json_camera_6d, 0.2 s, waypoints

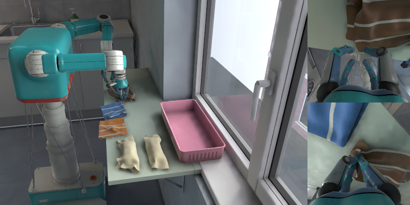R -187 -27 1653, 1 88 47, 0 -47 88, 0, tips 0 -3 123, 3 0 127, 0 7 127, -10 0 127. L -281 -145 1768, -1 88 47, 91 20 -37, 34, tips 0 24 123, 24 0 123, 0 -23 123, -23 0 123. Base. Camera 768, -1 -88 -47
{"right": {"position": [-0.187, -0.027, 1.653], "rotation": [-1.000, 0.013, 0.001, -0.005, -0.468, 0.884], "gripper": 0.000, "thumb": [0.000, -0.003, 0.123], "index": [0.003, 0.000, 0.127], "middle": [0.000, 0.007, 0.127], "ring": [-0.010, 0.000, 0.127]}, "left": {"position": [-0.281, -0.145, 1.768], "rotation": [0.424, -0.420, 0.802, 0.906, 0.202, -0.373], "gripper": 0.034, "thumb": [0.000, 0.024, 0.123], "index": [0.024, 0.000, 0.123], "middle": [0.000, -0.023, 0.123], "ring": [-0.023, 0.000, 0.123]}, "base": [0.000, 0.000, 0.000]}

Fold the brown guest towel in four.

{"right": {"position": [-0.188, -0.024, 1.653], "rotation": [-1.000, 0.011, 0.001, -0.004, -0.464, 0.886], "gripper": 0.000, "thumb": [0.000, 0.023, 0.101], "index": [-0.042, 0.000, 0.085], "middle": [0.000, -0.037, 0.085], "ring": [0.033, 0.000, 0.085]}, "left": {"position": [-0.280, -0.145, 1.768], "rotation": [0.424, -0.420, 0.802, 0.906, 0.202, -0.372], "gripper": 0.034, "thumb": [0.000, 0.024, 0.123], "index": [0.024, 0.000, 0.123], "middle": [0.000, -0.023, 0.123], "ring": [-0.024, 0.000, 0.123]}, "base": [0.000, 0.000, 0.000]}
